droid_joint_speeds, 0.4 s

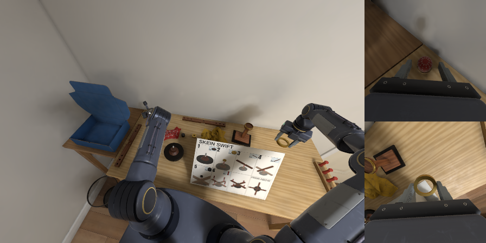R joints 17 49 14 59 -32 72 -159, 606 -334 974, 0 0 -100, -32 -95 0, 59. L joints 14 83 -53 50 155 -3 72, 655 611 783, 47 61 -64, 78 -62 -1, 70. Torso joints 562. Base. Camera 47 30 1573, 61 25 -75, 39 -92 0

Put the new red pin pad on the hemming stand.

[0.00, 0.00, 0.00, 0.00, 0.00, 0.01, 0.00, 0.56, 0.12, 0.01, 0.16, -0.18, -0.37, -0.10, 0.23, 0.36, -0.002, 0.000, 0.000, 0.000]
